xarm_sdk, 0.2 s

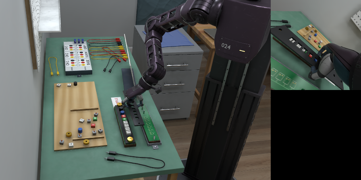R 263 -338 81, 1 0 -100, 71 -70 0, 24, tips 14 15 91, 14 64 91, 5 38 53, -9 36 47, -19 35 43. Base. Camera 1223 225 896, -73 -42 -54, -54 84 7
arm.set_servo_cartesian([263.2, -338.4, 81.0, 179.8, -0.3, 45.5])
arm.set_gripper_position(249)
arm.move_thumb(13.5, 14.6, 90.9)
arm.move_index(13.5, 63.5, 91.0)
arm.move_middle(5.4, 38.1, 53.1)
arm.move_ring(-8.8, 35.9, 47.5)
arm.move_little(-18.6, 35.3, 42.8)
base.move(0.0, 0.0, 0.0)

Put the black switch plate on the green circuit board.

arm.set_servo_cartesian([251.2, -304.8, 68.3, 180.0, -0.3, 45.6])
arm.set_gripper_position(95)
arm.move_thumb(14.2, 25.8, 87.9)
arm.move_index(15.5, 52.6, 87.8)
arm.move_middle(5.4, 38.0, 53.5)
arm.move_ring(-8.9, 36.0, 47.9)
arm.move_little(-18.3, 35.3, 42.7)
base.move(0.1, 0.1, 0.0)
